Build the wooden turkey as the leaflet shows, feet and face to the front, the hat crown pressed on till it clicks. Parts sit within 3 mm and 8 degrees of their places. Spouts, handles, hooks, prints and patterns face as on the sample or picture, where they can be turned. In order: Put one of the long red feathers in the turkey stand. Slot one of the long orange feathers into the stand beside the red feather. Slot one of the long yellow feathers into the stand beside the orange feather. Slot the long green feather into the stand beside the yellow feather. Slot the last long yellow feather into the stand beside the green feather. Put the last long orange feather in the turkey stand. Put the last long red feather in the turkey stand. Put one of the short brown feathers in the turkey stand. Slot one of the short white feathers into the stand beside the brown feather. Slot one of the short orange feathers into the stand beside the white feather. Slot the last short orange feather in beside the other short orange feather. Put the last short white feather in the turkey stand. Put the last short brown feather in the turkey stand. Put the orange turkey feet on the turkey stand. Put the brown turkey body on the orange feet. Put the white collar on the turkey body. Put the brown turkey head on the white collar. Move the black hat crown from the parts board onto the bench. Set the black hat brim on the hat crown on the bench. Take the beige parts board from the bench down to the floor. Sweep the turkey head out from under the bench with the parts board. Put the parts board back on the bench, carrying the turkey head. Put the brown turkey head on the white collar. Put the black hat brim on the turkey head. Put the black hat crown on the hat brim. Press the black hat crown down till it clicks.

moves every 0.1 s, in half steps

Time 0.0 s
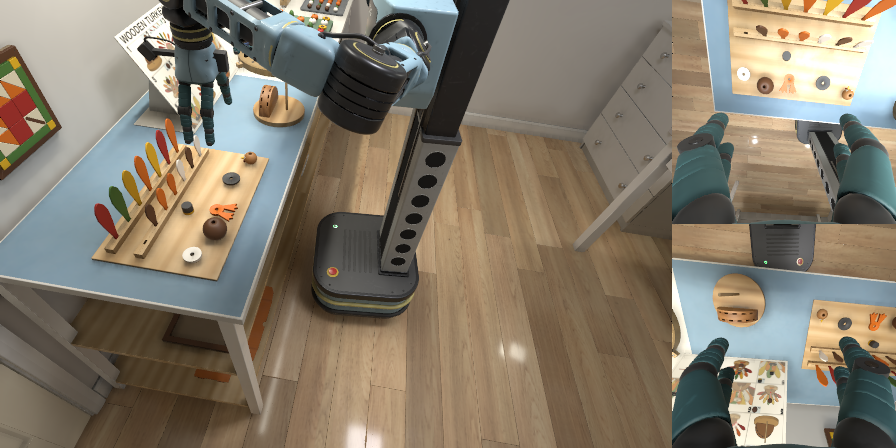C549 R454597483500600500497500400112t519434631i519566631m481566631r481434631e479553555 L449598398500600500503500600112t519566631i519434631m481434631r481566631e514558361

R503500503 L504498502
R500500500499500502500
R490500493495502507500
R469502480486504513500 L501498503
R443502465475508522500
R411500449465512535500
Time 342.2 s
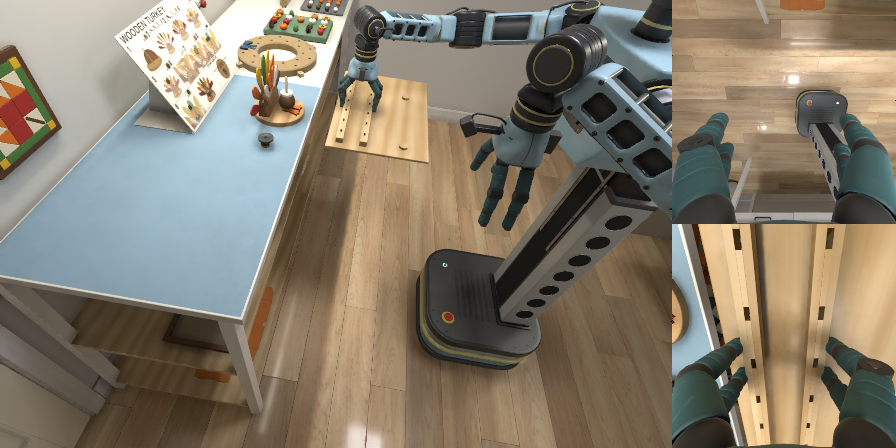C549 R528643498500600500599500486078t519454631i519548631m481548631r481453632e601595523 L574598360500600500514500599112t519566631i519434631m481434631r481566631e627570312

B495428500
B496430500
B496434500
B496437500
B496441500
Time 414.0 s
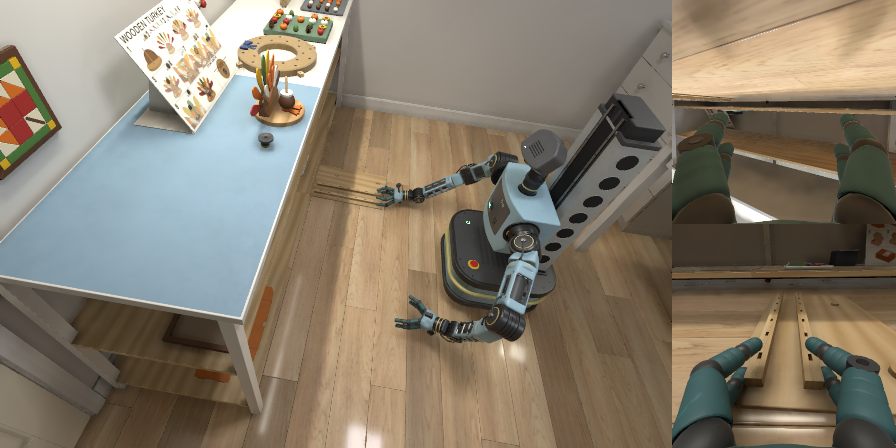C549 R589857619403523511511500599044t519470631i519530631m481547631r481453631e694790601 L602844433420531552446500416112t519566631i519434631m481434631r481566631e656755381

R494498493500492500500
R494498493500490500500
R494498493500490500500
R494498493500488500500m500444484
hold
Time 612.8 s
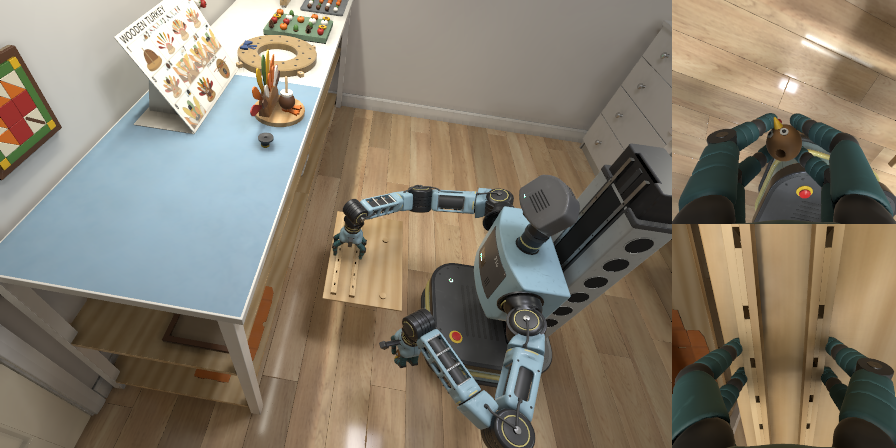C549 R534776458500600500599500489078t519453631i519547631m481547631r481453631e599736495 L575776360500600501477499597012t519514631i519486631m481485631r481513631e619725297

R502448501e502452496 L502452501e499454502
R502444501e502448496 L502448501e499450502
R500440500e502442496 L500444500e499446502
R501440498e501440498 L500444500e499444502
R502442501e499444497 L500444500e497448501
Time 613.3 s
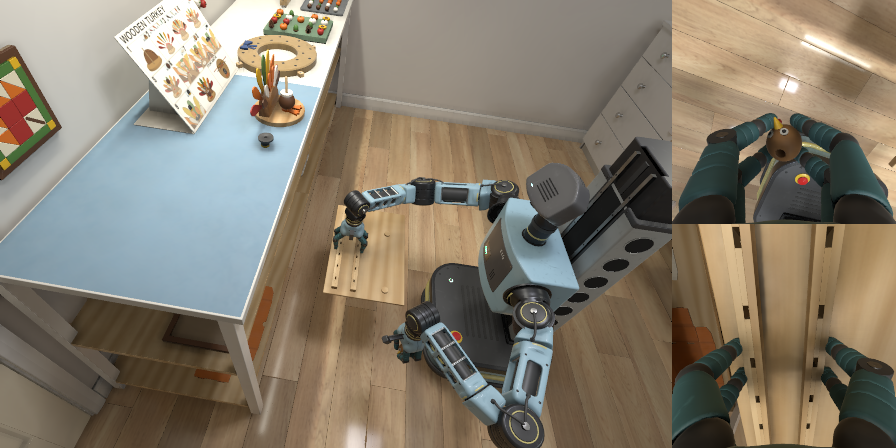C549 R534766458500600500599500489078t519453631i519547631m481547631r481453631e599726495 L575766360501600501477499597012t519514631i519486631m481485631r481513631e619715297

R502446501e499450497 L502448501e499452502
R502448501e501452498 L502452501e499456502
R502450501e500452496 L502456501e499456502
R502448501e501450498 L502452501e499452502
R502448501e500450496 L502452501e499452502
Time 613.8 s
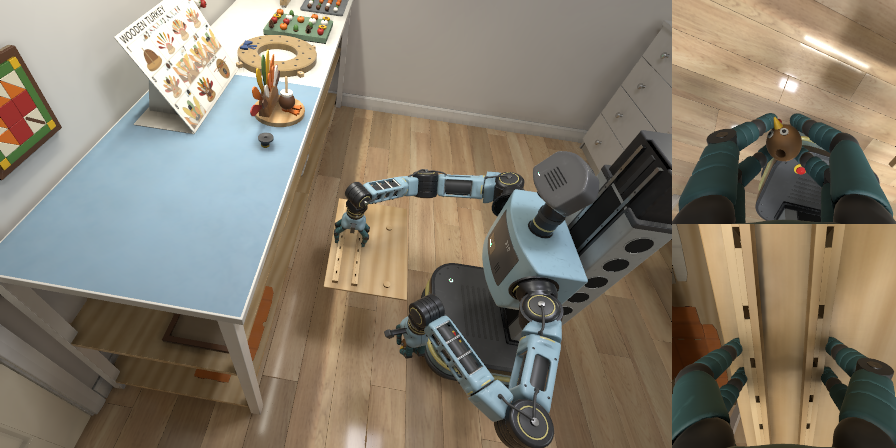C549 R534756458500600500599500489078t519453631i519547631m481547631r481453631e599717495 L575757360501600501477499597012t519514631i519486631m481485631r481513631e619705297

R502446501e499448497 L502448501e499452502
R502446501e502450496 L502450501e499454502
R502444501e501446498 L500448500e499450502
R502442501e502446496 L500446500e499448502
R503442499e501442498 L500444500e499446502
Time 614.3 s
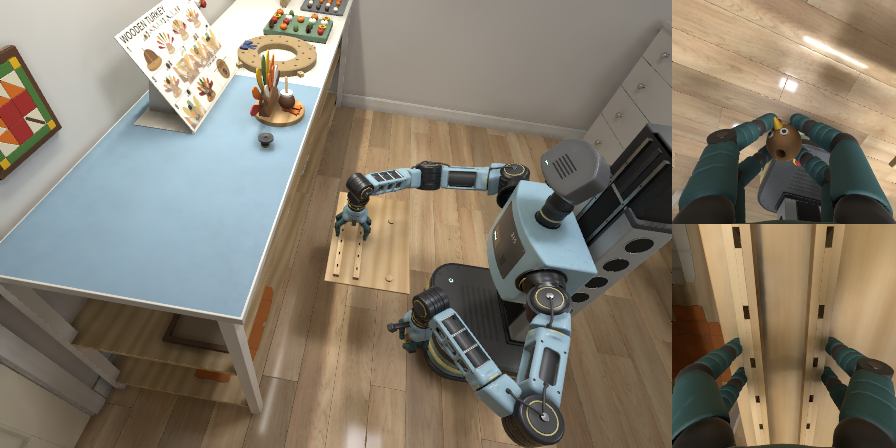C549 R534746458500600500599500489078t519453631i519547631m481547631r481453631e599707495 L575746360501600501477499597012t519514631i519486631m481485631r481513631e619695297

R503440499e502444496 L502444501e499446502
R502440501e501442498 L502444501e499446502
R502440501e499444497 L502444501e499448502
R502448501e501448498 L502450501e499452502
R502448501e502450496 L502450501e499452502
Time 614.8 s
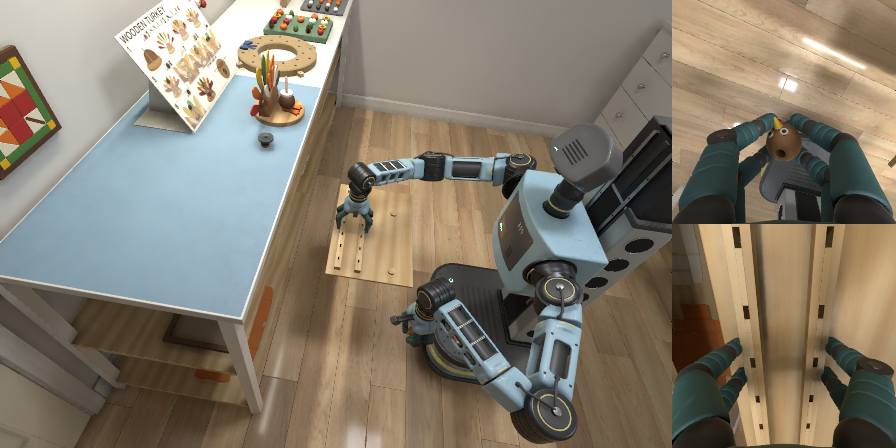C549 R534735458500600500599500489078t519453631i519547631m481547631r481453631e599696495 L575736360500600501477499597012t519514631i519486631m481485631r481513631e619685297

R502444501e502446496 L502448501e499448502
R502438501e502442496 L502442501e499444502
R502438501e499440497 L502442501e499444502
R502440501e499444497 L502444501e499448502
R502446501e501448498 L502450501e499454502
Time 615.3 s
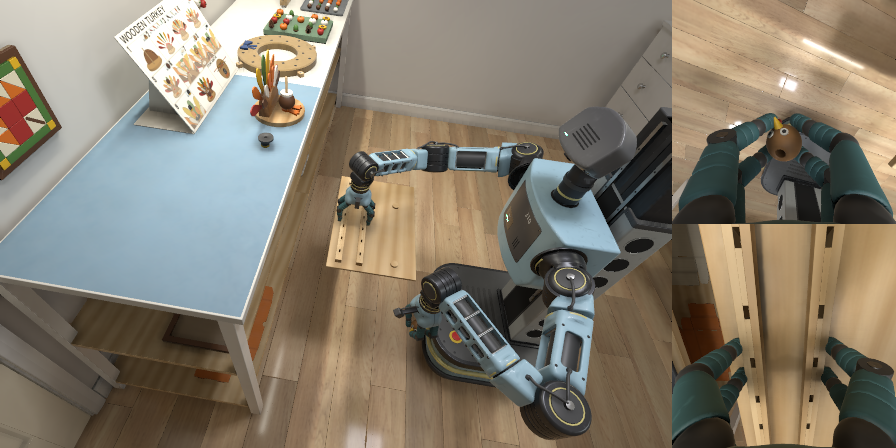C549 R534725458500600500599500489078t519453631i519547631m481547631r481453631e599686495 L575725360500600501477499597012t519514631i519486631m481485631r481513631e619674297

R502444501e500448496 L502448501e499454502
R502446501e502448496 L502450501e499450502
R502444501e502446496 L502448501e499448502
R502442501e501444498 L502444501e499446502
R502444501e501446498 L502448501e499450502
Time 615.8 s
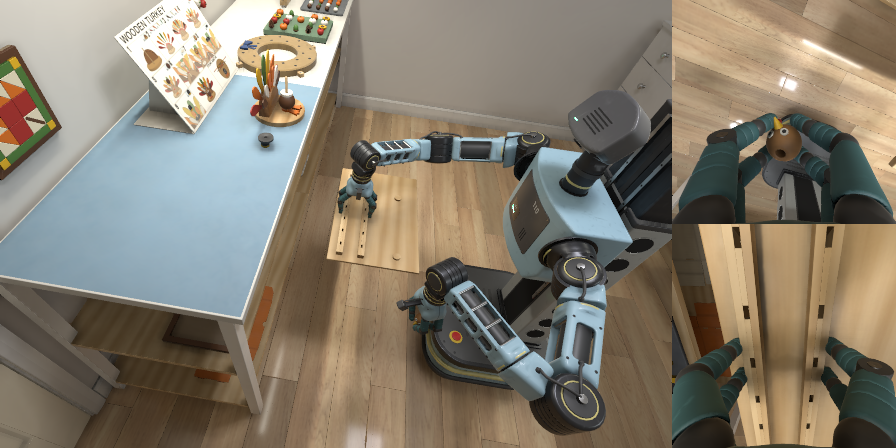C549 R534715458500600500599500489078t519453631i519547631m481547631r481453631e599676495 L575716360500600501477499597012t519514631i519486631m481485631r481513631e619665297

R502446501e501448498 L502448501e499452502
R504448502e502452496 L502452501e499454502
R504444502e499448497 L502448501e498450504
R504446500e502450496 L502450501e499454502
R503444499e502446496 L502448501e499450502
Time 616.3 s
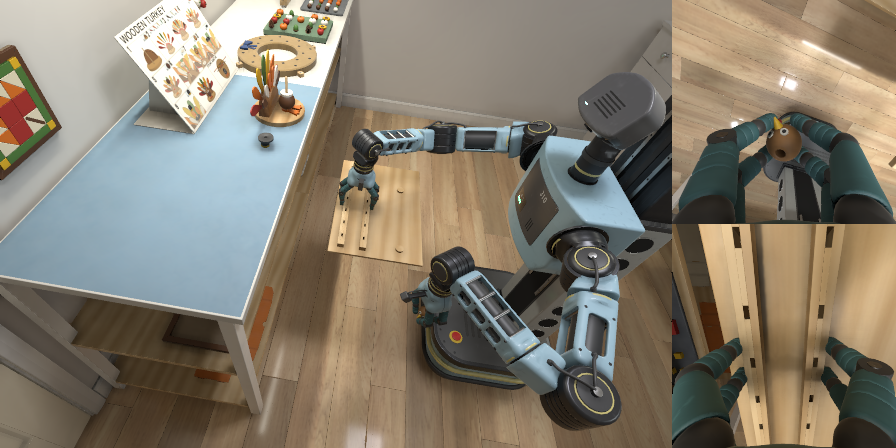C549 R534705458500600500599500489078t519453631i519547631m481547631r481453631e599667495 L575706360501600501477499597012t519514631i519486631m481485631r481513631e619655297

R502446501e502444496 L502448501e499450502
R502448501e501444498 L502452501e499446502
R502456501e502450496 L502458501e499452502
R502464501e502460496 L502466501e499462502
R502472501 L502476501e500478500
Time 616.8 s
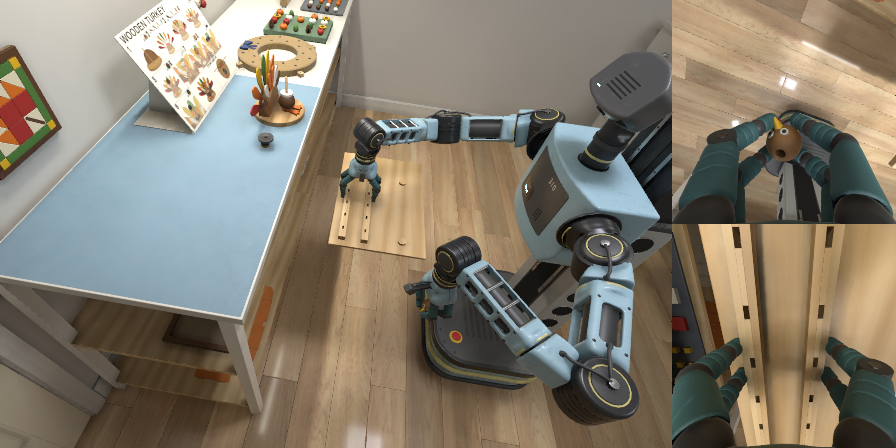C549 R534697458500600500599500489078t519453631i519547631m481547631r481453631e600657495 L575697360501600501477499597012t519514631i519486631m481485631r481513631e619645297

L502484501e497488503
hold
hold
R504492502
hold
hold
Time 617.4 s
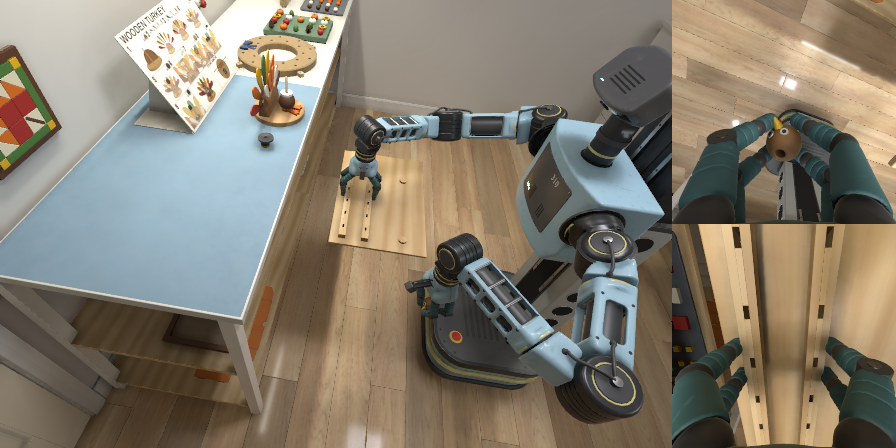C549 R534695458500600500599500489078t519453631i519547631m481547631r481453631e600655495 L575696360501600501477499597012t519514631i519486631m481485631r481513631e619644297

L502498501
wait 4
R504488502 L502492501
R504480502e499484497 L502482501e497486501
R504466502e499472497 L502470501e497472501
R502454501e499458497 L502458501e499460502
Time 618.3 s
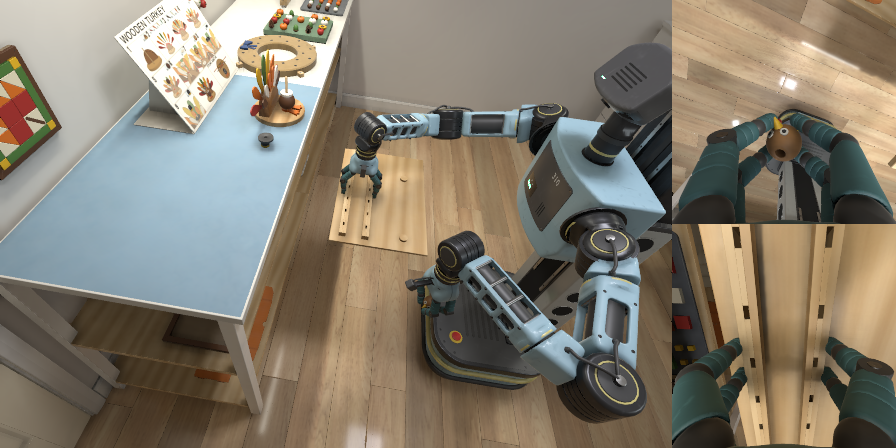C549 R534693458500600500599500489078t519453631i519547631m481547631r481453631e600654495 L575693360500600501477499597012t519514631i519486631m481485631r481513631e619642297

R502442501e500450496 L504446500e498456504
R502436501e500444496 L502440501e498452504
R502434501e500442496 L502438501e498448504
R504440500e500444496 L502444501e497448503
R504442500e499444497 L502446501e497448501
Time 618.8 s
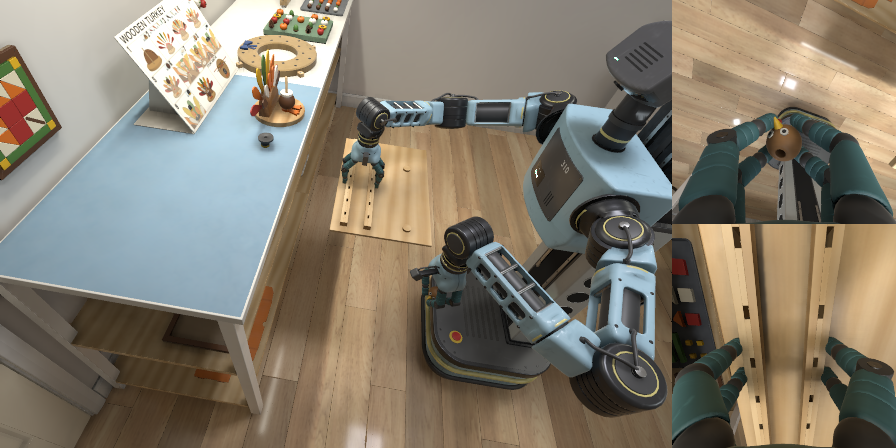C549 R534683458500600500599500489078t519453631i519547631m481547631r481453631e599644495 L575683360500600501477499597012t519514631i519486631m481485631r481513631e619632297

R504448502e499450497 L502452501e499452502
R502450501e499450497 L502452501e499454502
R502452501e500452496 L504454502e498458504
R502450501e500452496 L502452501e498454504
R504450502e500452496 L504454502e497456501
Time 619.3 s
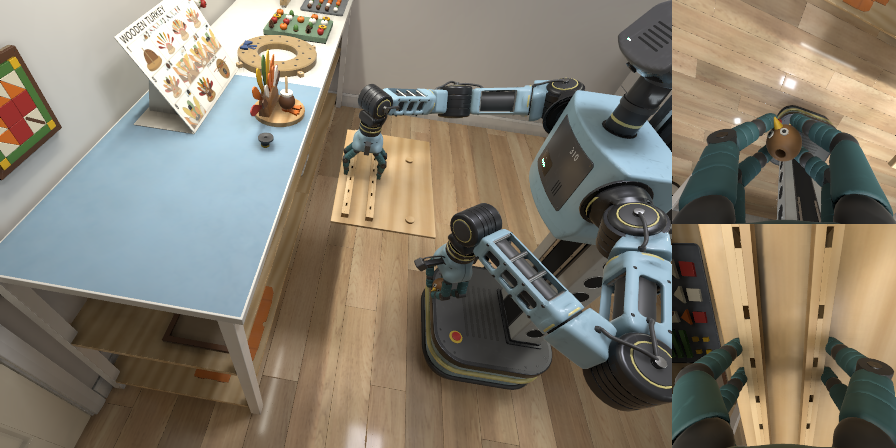C549 R534673458500600500599500489078t519453631i519547631m481547631r481453631e599635495 L575673360500600501477499597012t519514631i519486631m481485631r481513631e619623297

R504448502e499452497 L502452501e498456504
R504452502e499454497 L502456501e498458504
R502454501e500456496 L502456501e498460504
R502456501e500456496 L502458501e499460502
R502454501e500456496 L502458501e498460504
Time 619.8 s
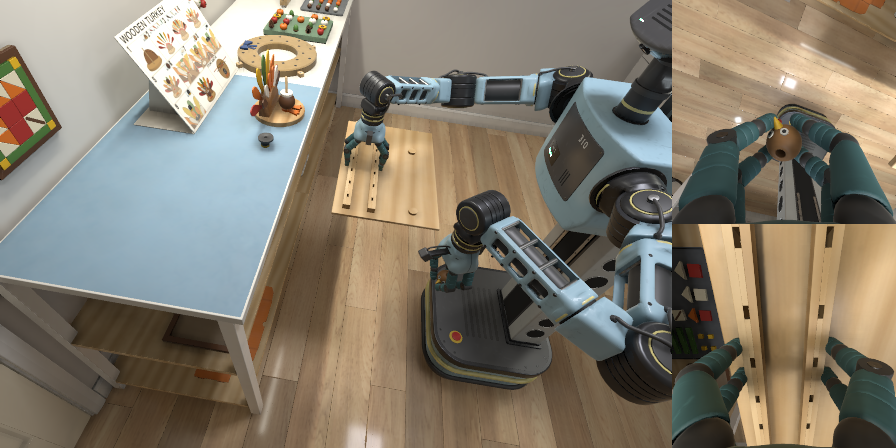C549 R534664458500600500599500489078t519453631i519547631m481547631r481453631e599626495 L575665360501600501477499597012t519514631i519486631m481485631r481513631e619615297

R504454502e502456496 L504458502e498460504
R504446502e502450496 L504450502e498454504
R504444500e502446496 L504448502e498450504
R504440500e499442497 L504444502e498446504
R504444500e499446497 L502446501e498450504
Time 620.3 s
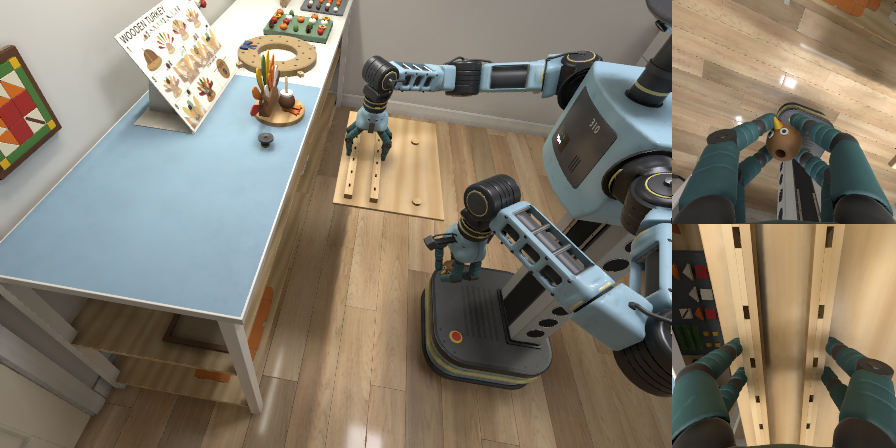C549 R534655458500600500599500489078t519453631i519547631m481547631r481453631e599617495 L575655360500600501477499597012t519514631i519486631m481485631r481513631e619605297

R502448501e500448496 L502452501e498454504
R501446503e500448496 L503450499e498452504
R502448501e500450496 L502452501e498454504
R504448502e498450495 L504450502e498454504
R504448502e502450496 L504450502e498454504
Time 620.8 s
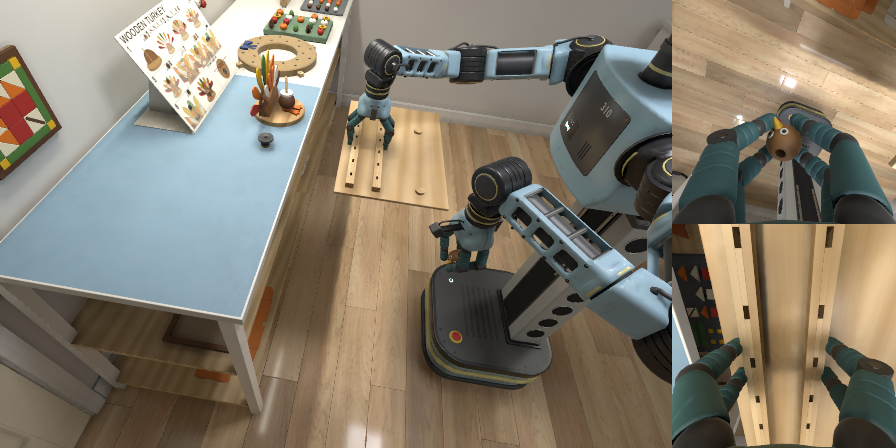C549 R534646458500600500599500489078t519453631i519547631m481547631r481453631e599608495 L575646360501600501477499597012t519514631i519486631m481485631r481513631e619596297

R504442502e500444496 L504446502e498450504
R504442502e502444496 L502448501e498448504
R504448502e499444497 L502452501e498446504
R504458502e501454498 L502462501e498454504
R504472502e502468496 L502474501e499470502
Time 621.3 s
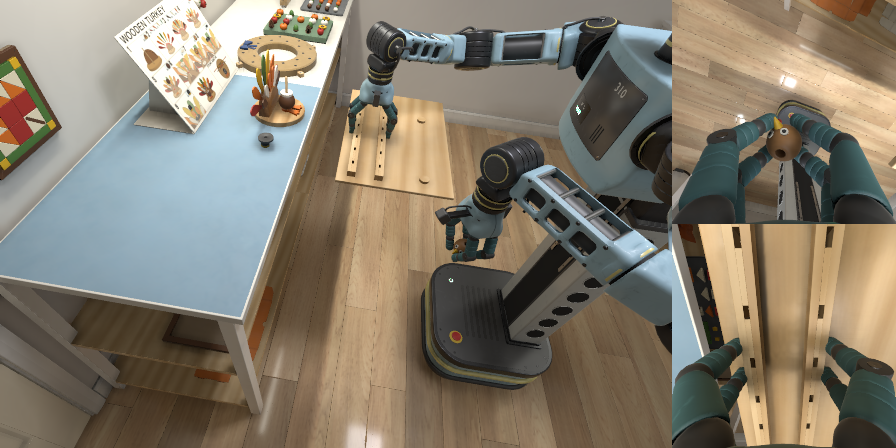C549 R534637458500600500599500489078t519453631i519547631m481547631r481453631e600598495 L575637360501600501477499597012t519514631i519486631m481485631r481513631e619586297

hold
hold
hold
hold
hold
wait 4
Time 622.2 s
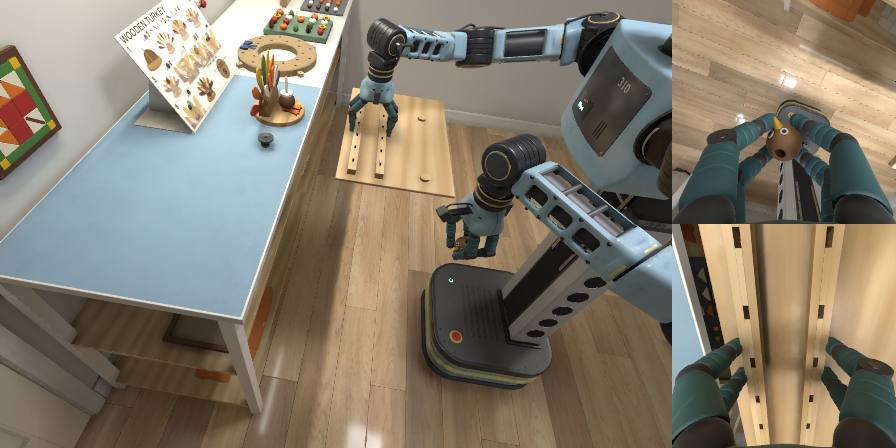C549 R534636458500600500599500489078t519453631i519547631m481547631r481453631e600596495 L575636360501600501477499597012t519514631i519486631m481485631r481513631e619584297

B501502500
B501503500
B502505500
R503494499 B503506500
L504498500 B504507500
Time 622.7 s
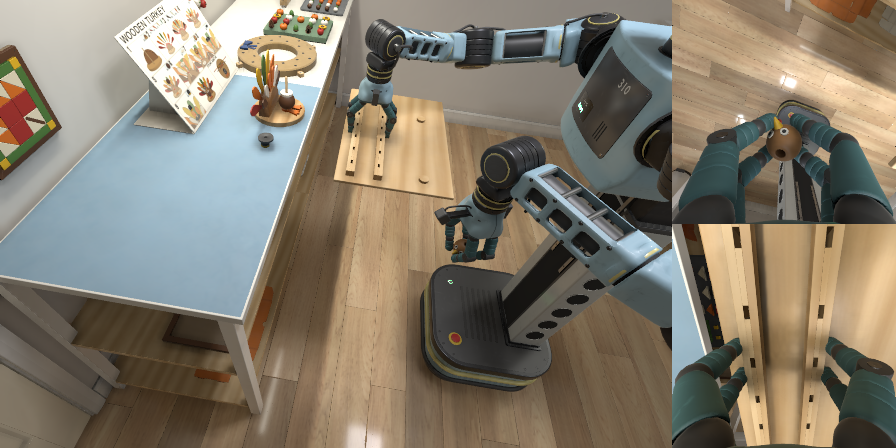C549 R533636456500600500599500489078t519453631i519547631m481547631r481453631e599596494 L574636358500600501477499597012t519514631i519486631m481485631r481513631e618584295

B504508500
B504509500
B504509500
B504509500
B505510500
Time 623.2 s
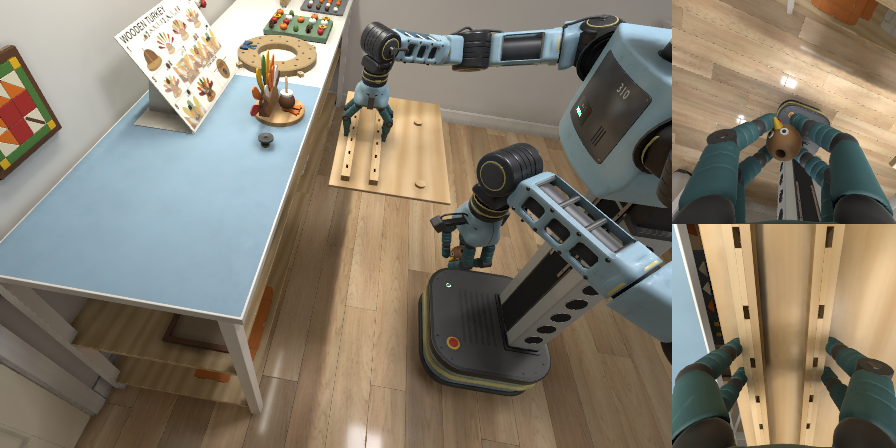C549 R530636451500600500599500489078t519453631i519547631m481547631r481453631e596596489 L571636353501600501477499597012t519514631i519486631m481485631r481513631e616584291

B505510500
B504509500
B504508500
B504508499
B503507500
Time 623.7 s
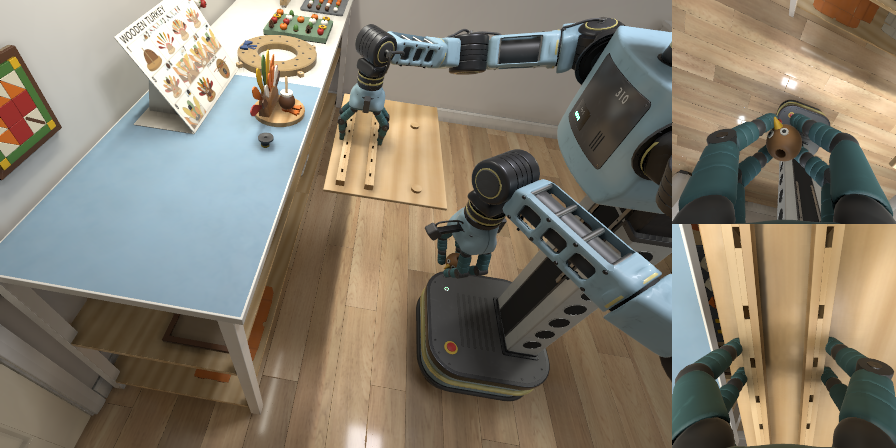C549 R527636447500600500599500488078t519453631i519547631m481547631r481453631e593596485 L568636349501600501477499597012t519514631i519486631m481485631r481513631e613584287

B502505500
B502504500
hold
hold
Rt500537494m501448486r501551486 B500501500
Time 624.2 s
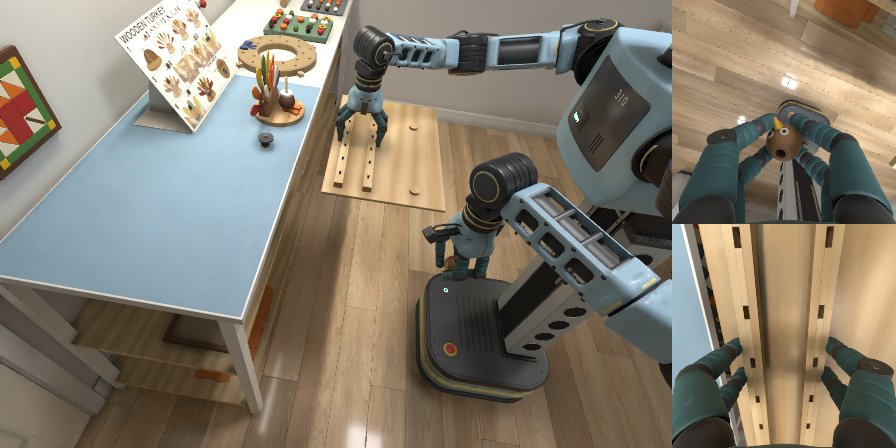C549 R526636446500600500599500488078t519453631i519547631m481547631r481453631e592596483 L567636348501600501477499597012t519514631i519486631m481485631r481513631e612584285

B501502500
B502504500
B502505500
B503506500
B504507500
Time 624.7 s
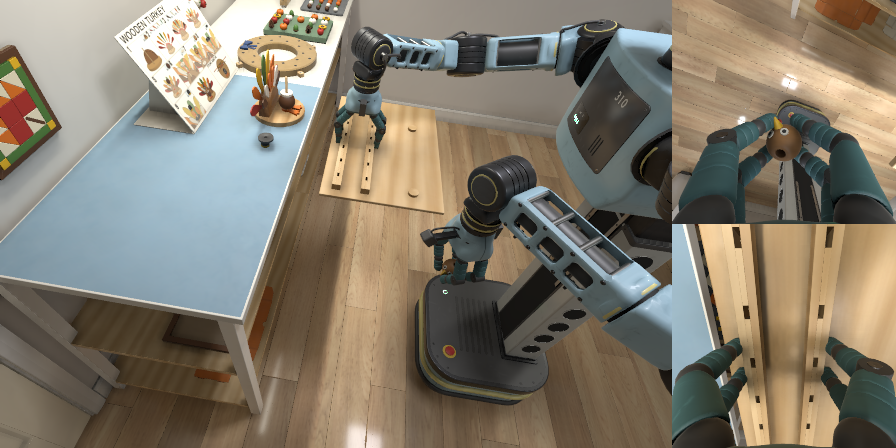C549 R525636444500600500599500488078t519453631i519547631m481547631r481453631e591596481 L566636345501600501477499597012t519514631i519486631m481485631r481513631e611584283

B504508500
B504509500
B504510500
B505510500
B505509500
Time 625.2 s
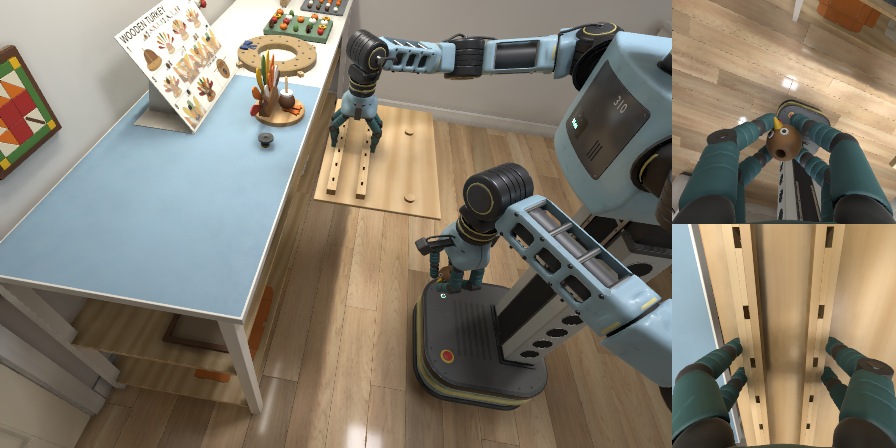C549 R522635439500600500599500488078t519453631i519547631m481547631r481453631e588596477 L563636341500600501477499597012t519514631i519486631m481485631r481513631e608584279

B504509500
B504509500
B504508500
B503506500
B502505500
